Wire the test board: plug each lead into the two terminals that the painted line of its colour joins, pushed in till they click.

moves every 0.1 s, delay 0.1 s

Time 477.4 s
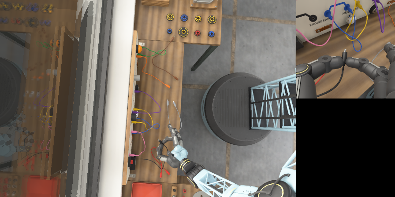C585 R524843218443567548561494579004t500483658i530595676m500510661r470596676e603688186

R486494497499485501500t500514492m500477484
R487494496499484501500t500512493i500499500m500480486r500499500
R487494496499484500500t500514491m500477484
R486494497499485500500t500512492i500499500m500480486e488492514
R486495497499485500500t500514491m500477484e483491520
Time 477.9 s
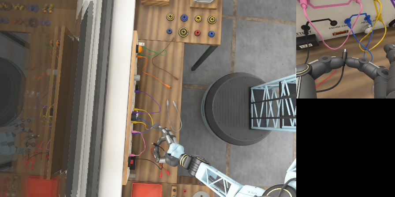C585 R516840215432567530536496593004t500483658i530594677m500510661r470594676e605686185

R485497497499484500500t500516490m500475481e478491526
R477500499498485500500t500518489i500501500m500472479e472494533
R470505503497488499500t500518488m500471478e469499537
R466510507497492498500e469506537
R468513508496497497500m500471477e473509533
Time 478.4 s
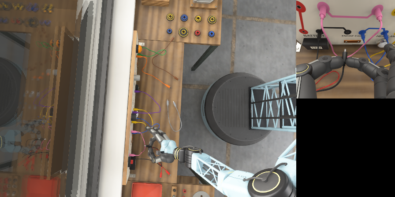C585 R506839214427568510512497599004t500483658i530595677m500510661r470594676e593683198

R476512507494504496500e481508524
R484510506493508496500t500520487m500470477e488506516
R486507504494508497500e492508509
R484504503496505498500
R489501502
